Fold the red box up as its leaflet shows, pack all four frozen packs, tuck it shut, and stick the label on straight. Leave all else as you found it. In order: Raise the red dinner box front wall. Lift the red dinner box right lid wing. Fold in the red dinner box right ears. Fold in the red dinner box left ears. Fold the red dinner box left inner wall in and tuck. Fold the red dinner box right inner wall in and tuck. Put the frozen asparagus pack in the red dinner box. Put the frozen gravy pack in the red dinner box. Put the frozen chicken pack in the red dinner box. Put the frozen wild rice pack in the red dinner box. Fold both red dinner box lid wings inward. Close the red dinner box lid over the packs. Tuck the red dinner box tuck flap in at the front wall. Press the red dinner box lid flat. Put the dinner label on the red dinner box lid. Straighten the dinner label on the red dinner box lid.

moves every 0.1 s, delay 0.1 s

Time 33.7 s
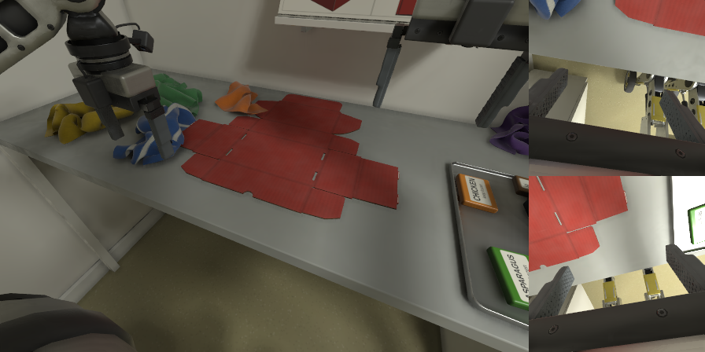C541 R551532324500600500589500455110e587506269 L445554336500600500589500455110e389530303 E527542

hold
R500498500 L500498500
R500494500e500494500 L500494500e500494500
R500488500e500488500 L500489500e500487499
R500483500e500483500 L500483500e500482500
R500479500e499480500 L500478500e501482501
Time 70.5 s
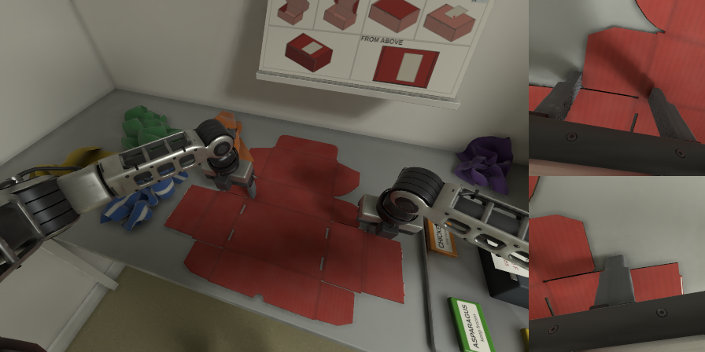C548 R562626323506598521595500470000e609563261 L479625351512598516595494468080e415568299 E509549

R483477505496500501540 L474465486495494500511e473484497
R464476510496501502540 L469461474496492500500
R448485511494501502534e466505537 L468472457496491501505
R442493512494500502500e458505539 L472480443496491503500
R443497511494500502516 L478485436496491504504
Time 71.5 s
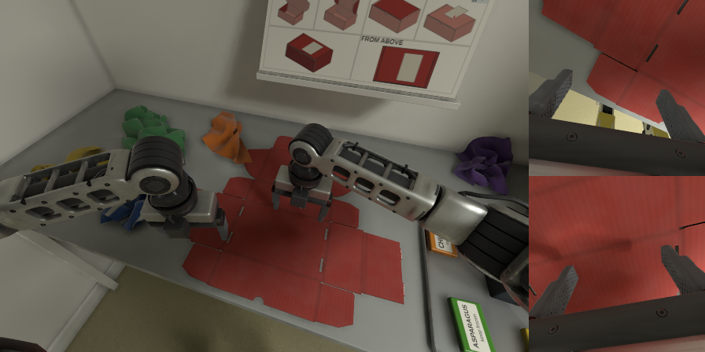C548 R513621332500600500595500469099e570568288 L469607304502600505600498503100e398566288 E509549

R491516502 L566508456497486499500e562514536
R501517501 L564510461498486499500e564504535
R501515500 L553515468498487499500e556501524
R500512499 L532527481498490499500e532503509
L514536494498493499500e509508497
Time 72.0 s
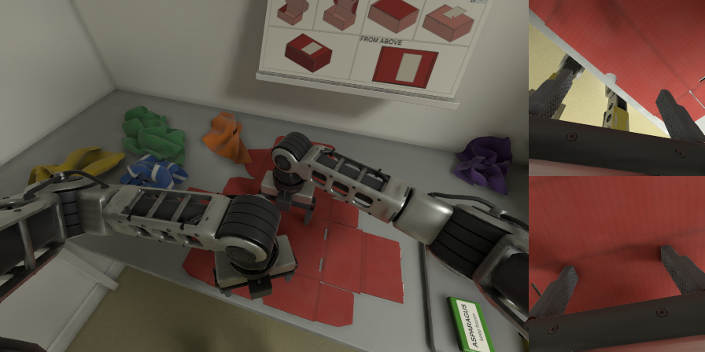C548 R510626333500600501595500469099e566569288 L497615286502600502596497527100e427570302 E509549

L504526500
L500509501
hold
hold
L500500501
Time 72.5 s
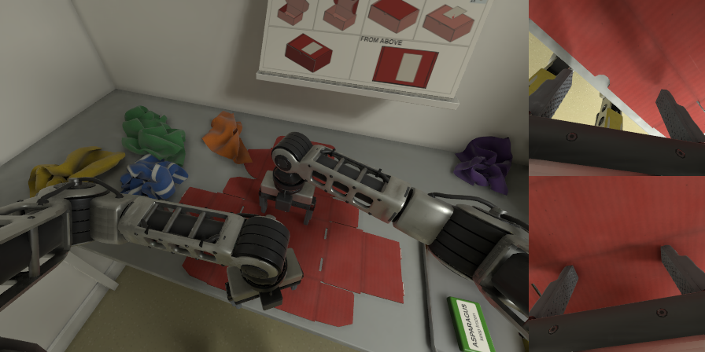C548 R510626333500600501595500469099e567569288 L499622286503600501596497529100e427572301 E509549

hold
hold
L500500502
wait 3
R500511499 L501505501500499500500
L501510500500498499500
R500510498 L501511501
R500510497 L500510504
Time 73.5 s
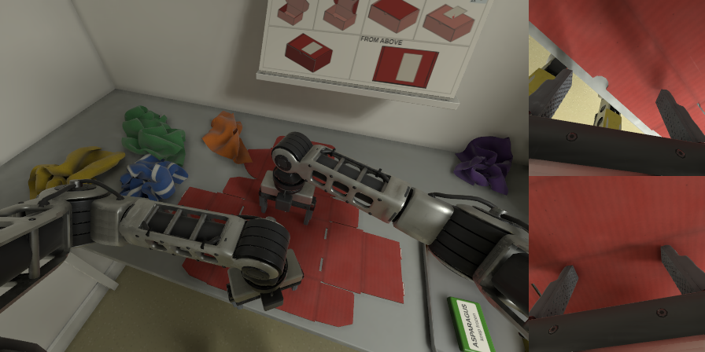C548 R510625333500600501595500469099e567569288 L499624285504600501595496531100e426573300 E509549

L501506503
L501503502
L501502505
L502502508
L503502510
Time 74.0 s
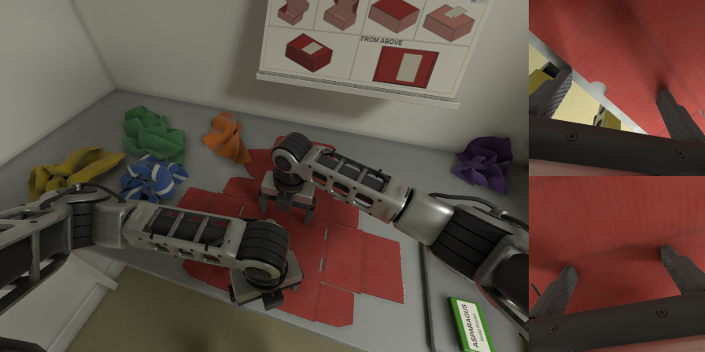C548 R510626333500600501595500469099e567569288 L499626287503600500595497531100e427573300 E509549

L503502510
L503502511
L502502510
L502499510
L502495510
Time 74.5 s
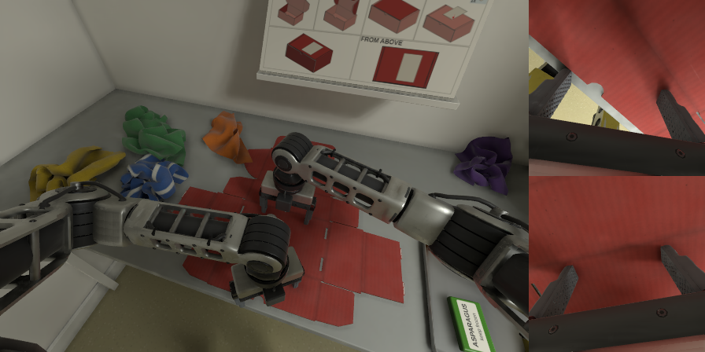C548 R510625333500600501595500469099e567569288 L500626287503600499595497532102e427573300 E509549

L502491509
L503488509
L504487510
R500510496498500501500 L504486511
R499510496493499502500 L505485513
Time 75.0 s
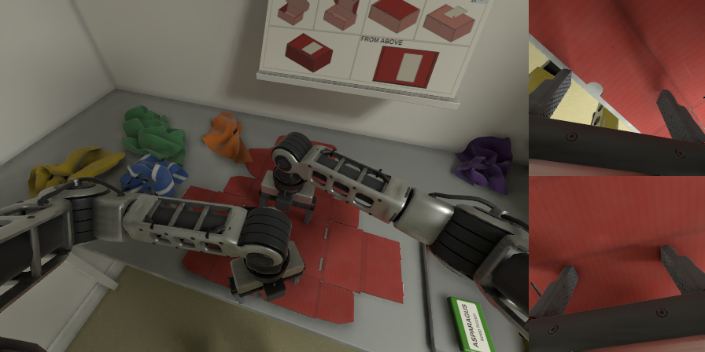C548 R510625333500600501595500469099e567569288 L500621289503600499595498533102e427571302 E509549

R500510497487499504500 L504486511
R500509497485499505500 L503486510
R500509497485499505500 L503487513501501500500
R500509497485499505500 L506489519504500498500e502489508
R500509497486499504500 L508491526507500496500
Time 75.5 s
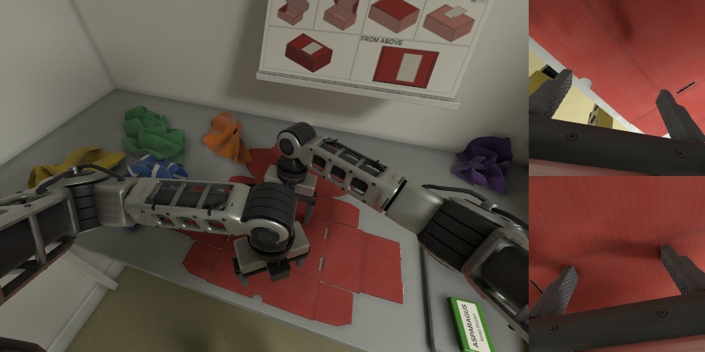C548 R510625333493598479595500470099e561566291 L502613296504600502595495531100e429567305 E509549

R500509496491499503500 L509494531512500495500
R500510496 L509497532516501493500
L508502527520504491500
L507505521522509491500
L505509512519515495500
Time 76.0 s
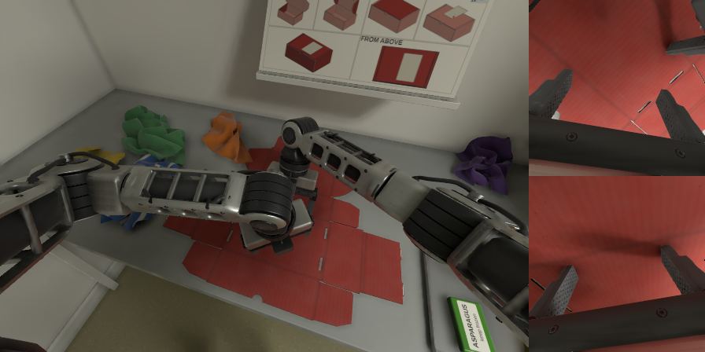C548 R510625333490595470595500470099e558565292 L507612312519592534594473519100e425565305 E509549

L503512505515519501500
L501514500513521506500e499495503
L500515497512521509500
L500513497509515509500
L500511500506507507500
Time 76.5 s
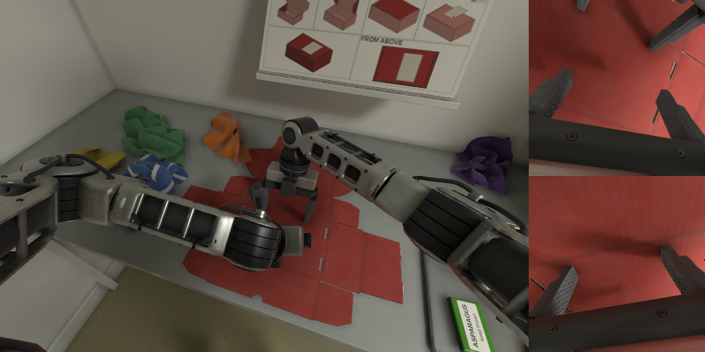C548 R510625333490595470595500470099e558565292 L508618312526585546596482481100e425564306 E509549

L500510501505504507500
L500510501506503507500
L500510501506503507500
R501507497500499500500 L500509502505503507500
R504491503503499499500 L500506501
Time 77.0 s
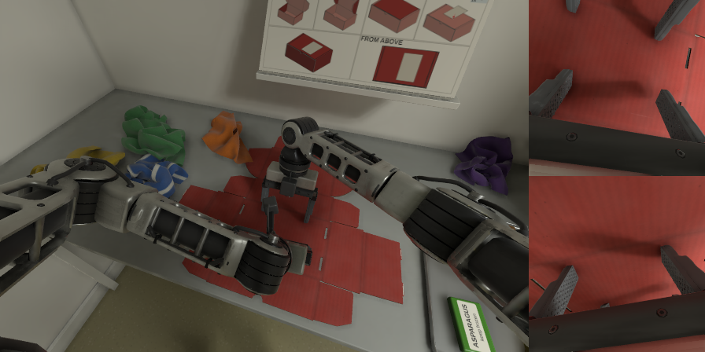C548 R510625333490595470595500470099e558565292 L508624312518582554596497472100e431566306 E509549

R510472510507499498500e518489504 L500503501
R524462514511500497500 L500502501500500500500
R536465511513500496500
R542470508514500498500
R542473506515499500500
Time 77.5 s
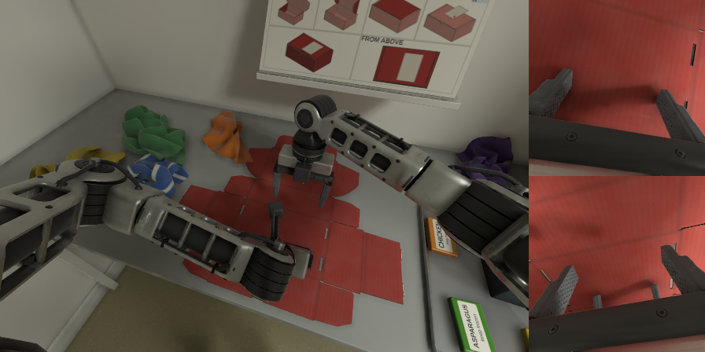C548 R522609337495599488596501470099e576560291 L508624312517582555596500471100e432566306 E509549

R543476504516500501500
R544477503516500501500
R546480501516500501500
R544483499515499501500
R528490499509499501500e527492479
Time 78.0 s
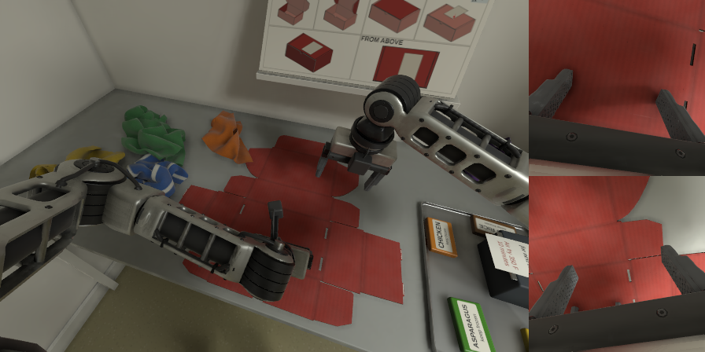C548 R547597339493598519595512473099e601558276 L508624312517582555596500471100e432566306 E509549

Re510495493
hold
R500501500
L499500500498500500500
L496489496492498501500
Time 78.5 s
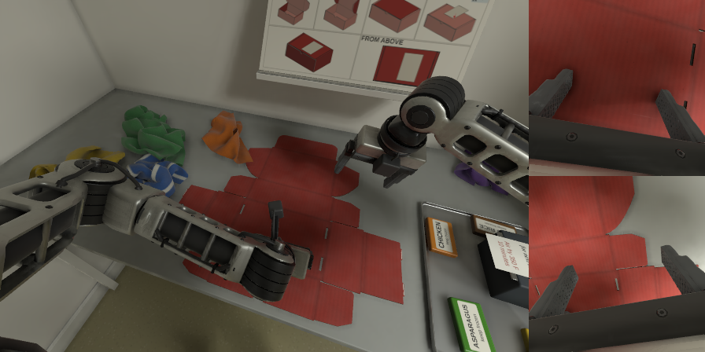C548 R551595339492597524596514474099e604556274 L508624312517582554596500471100e432566306 E509549

R497502500 L493476489485495501500e495487507
R483509498497501499500 L490478477480489499500e494492503
R468518497494502498500 L487487468478483498500
R460521496494502498500 L486496464477479498500
R460522495494502498500 L487501463478477498500
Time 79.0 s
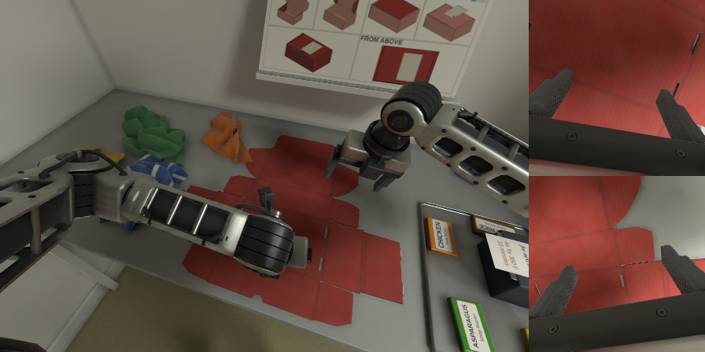C548 R542600338495598518595511472099e595560280 L503615301510595528599492492100e428566305 E509549

R462523494493501498500 L488508463480476499500
R462524494493501498500 L489515468482477500500e491517484
R463525494494501498500 L494518483489486501500
R464525494495500499500 L499517497
R464526493495500499500 L501510501
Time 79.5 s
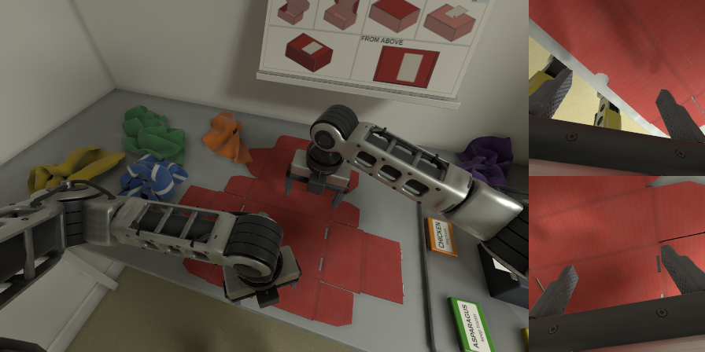C548 R519615334499600505595503469099e576566287 L498623286506600502595494529100e424573299 E509549

R467526492494500499500 L500503500500500500500
R480522495
R494519499
R500517500
R500515500
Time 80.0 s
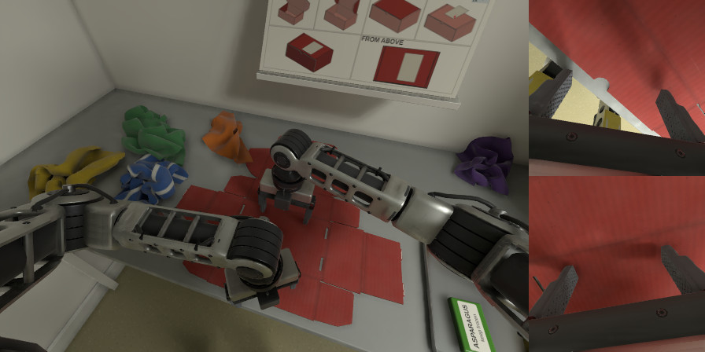C548 R510625332500600500595500469099e566570287 L498623286506600501595494529100e424574298 E509549

R500514500
hold
hold
hold
hold
R501513499 L500503502
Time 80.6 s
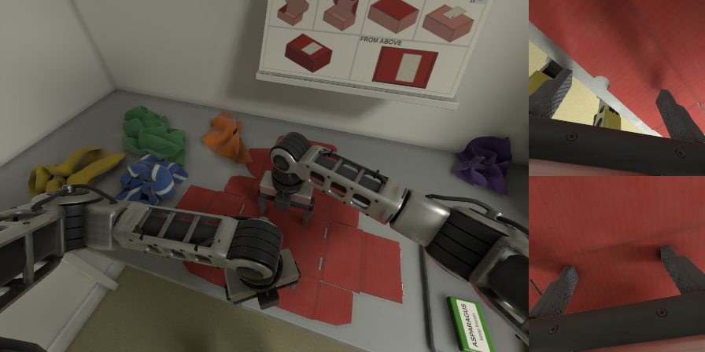C548 R510626333500600500595500469099e566570288 L498623286506600502595494529100e424574299 E509549

R502513498 L501506503
L501506503
L501504503
hold
L500502503
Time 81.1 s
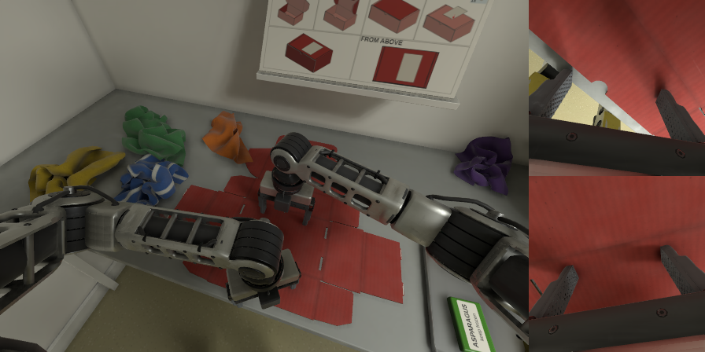C548 R510626333500600501595500469099e566570288 L499625287505600501595494529100e425574298 E509549

L501502506
L502502509
L503502511
L503502511
hold
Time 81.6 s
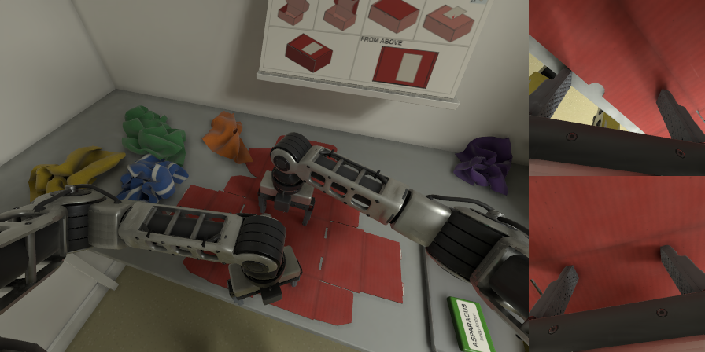C548 R510626333500600501595500469099e566570288 L499626288504600500595496530102e425574299 E509549

hold
hold
L502498509
L502495509
L503492509
R501513497499500500500 L503490509
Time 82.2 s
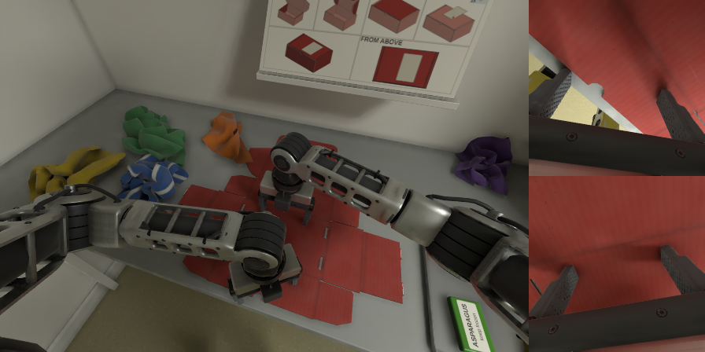C548 R510625333500600501595500468099e566570288 L499624289505600499595496531102e425573299 E509549

L504488510
L504485511
L505484514
L506483516
L504486511
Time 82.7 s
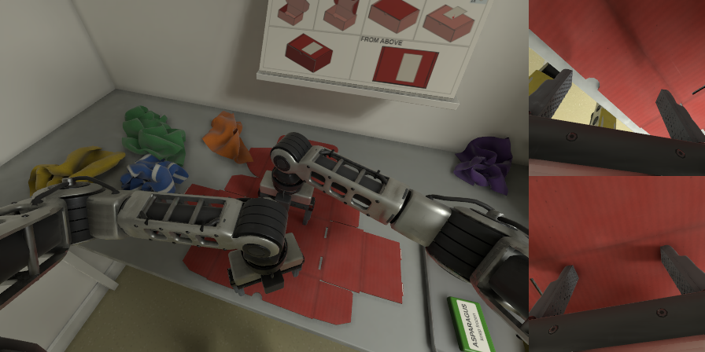C548 R510626333500600501595500468099e566570288 L500617292505600501595494530100e426571302 E509549

L503487510e502491508
L502493507
hold
hold
hold
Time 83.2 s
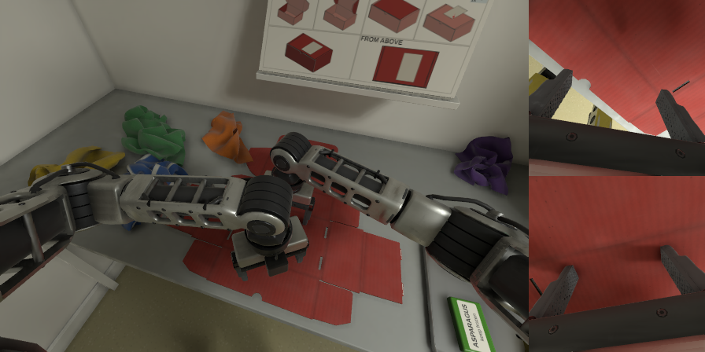C548 R510625333500600501595500468099e566570288 L501613296506600502595494529100e427568304 E509549

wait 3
L499501501
hold
L500501501
hold
R504504498500500500466 L488497500500504500493
R508489500502500499500e511494502 L465491500500511500500
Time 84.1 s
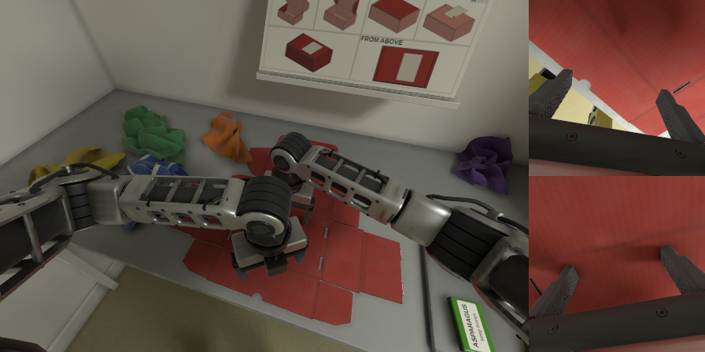C548 R510625332500600501595500468095e566570287 L499612295506600502596494527093e425567303 E509549

R522478503505500498460 L450489506502516499494
R540477503507500497471 L448493515503518499500
R557485500509501497460 L452497526503518500495
R566491497509501497472 L456499538504518500500
R565495492507500498485 L466500544505517499500
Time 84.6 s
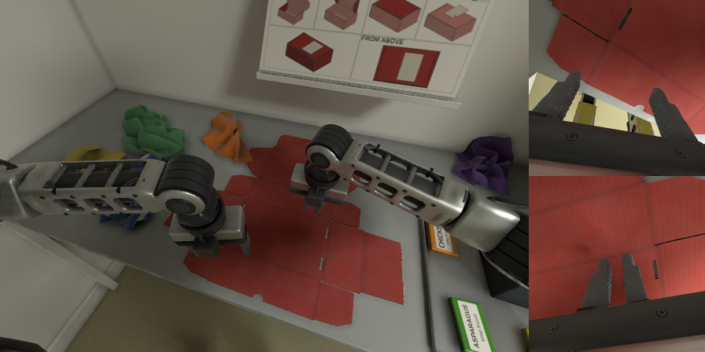C548 R534616332505599515595500467007e588566281 L473609306508600505600492494082e396554295 E509549

R558500488505500498500e546489468 L481501544505515499500
R554505486 L495503546505512499500
R552511484 L504505553505510499500
R539511487 L511508556504508499503e521501519
R518506494 L516511556504507500500e527502522
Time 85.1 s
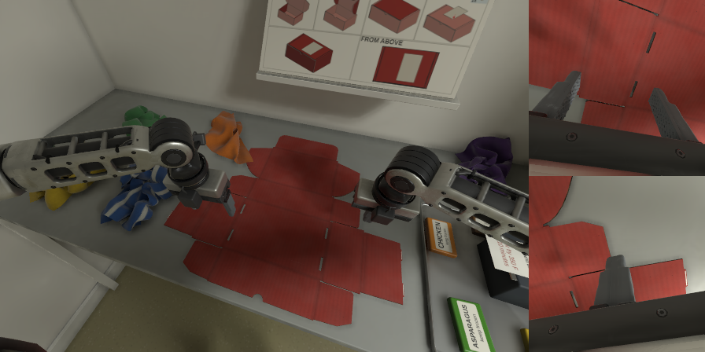C548 R562619325507598519595500467000e609561263 L470611334513599511595491472085e398551298 E509549

R504502499 L518515553504505500495
L519520549
R500505500 L516522536
R500512500 L509521516
R499516499 L503518502
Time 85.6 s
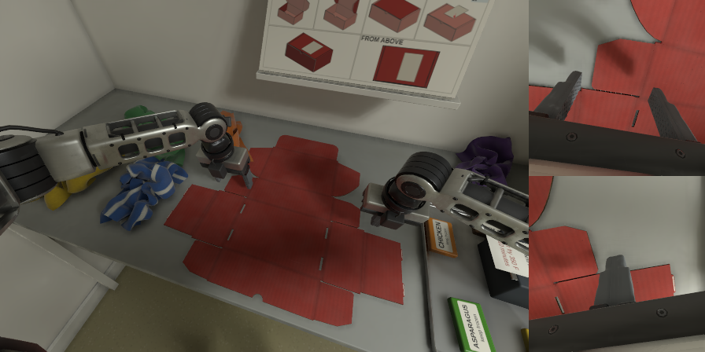C548 R563622325507598519595500467000e609562262 L477621355513598513594492467080e413555305 E509549

R499514499 L502515497
R500510499 L501510498
L501504499
R499502496 L500503496
R496502490 L499503489
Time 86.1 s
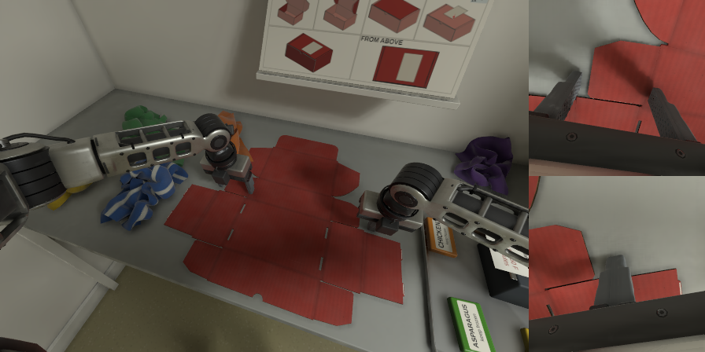C548 R563626324507598520595500467000e609563261 L478625354513598515594493467080e413557305 E509549

R494502483 L496503482
R493502480 L494502479
R494502481 L494502480
R494502482 L494502481
R495502485 L495503485
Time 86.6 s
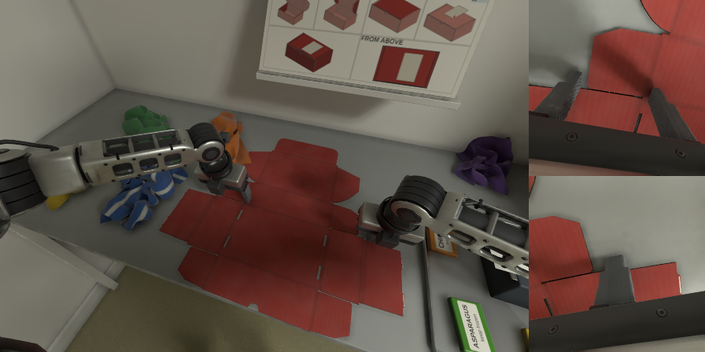C548 R560626316507598520595500467000e610564258 L476625345513598515594493467080e407557301 E509549

hold
R500501499 L499501498
R501498503 L499499503
R502487505e502492505 L499487505e500491504
R501469506e505486507 L500469506e497484506
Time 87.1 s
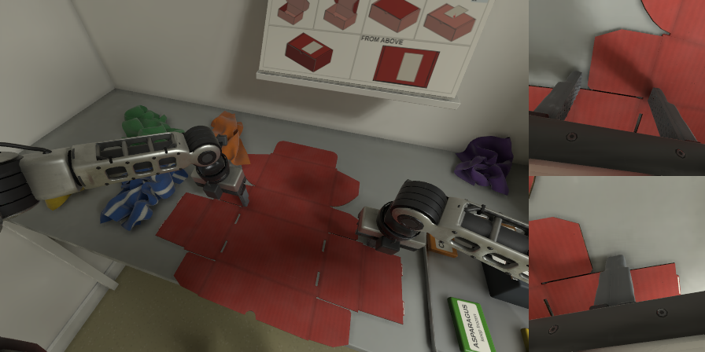C548 R560622315507598519595500467000e611563258 L475621345513598514594492467080e406556301 E509549

R501468503 L501468503
R501483501 L501483500
hold
hold
hold
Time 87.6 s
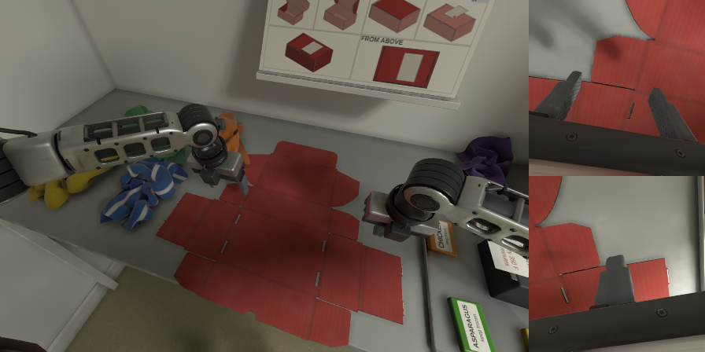C548 R560615316507598519595500467000e612559259 L475614346513598514594492467080e405552303 E509549

B496500498
B486500493
B477500489
B477500488
B487500493
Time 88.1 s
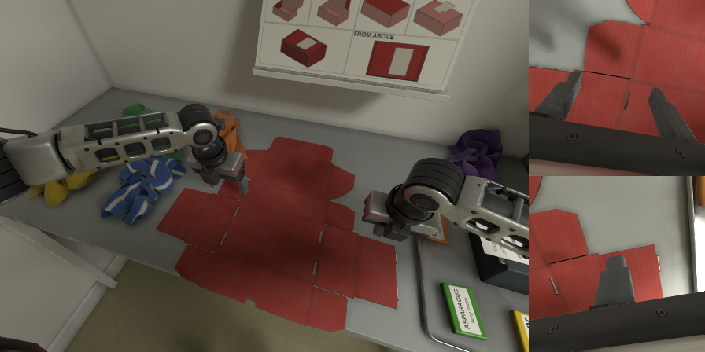C548 R560615316507598519595500467000e612560260 L475614346513598514594492467080e405552303 E509549

hold
hold
hold
hold
hold
